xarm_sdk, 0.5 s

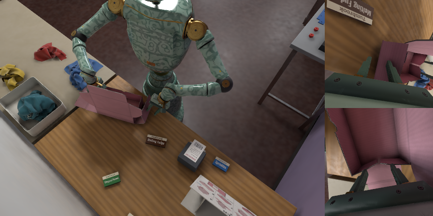R 449 -206 89, -1 11 -99, 99 15 1, 64. L 415 140 97, 33 -40 -85, 12 -88 46, 43. Base. Camera 1014 504 1334, -45 -22 -86, -44 90 0
right.set_servo_cartesian([449.4, -206.0, 89.3, 179.6, -6.6, 98.6])
right.set_gripper_position(493)
left.set_servo_cartesian([415.4, 140.4, 97.0, 151.7, -13.9, 15.3])
left.set_gripper_position(329)
base.move(0.0, 0.0, 0.0)

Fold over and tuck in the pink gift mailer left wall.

right.set_servo_cartesian([449.0, -207.0, 80.0, 179.9, -6.0, 98.6])
right.set_gripper_position(499)
left.set_servo_cartesian([421.5, 98.3, 67.1, 140.9, -12.3, 17.4])
left.set_gripper_position(468)
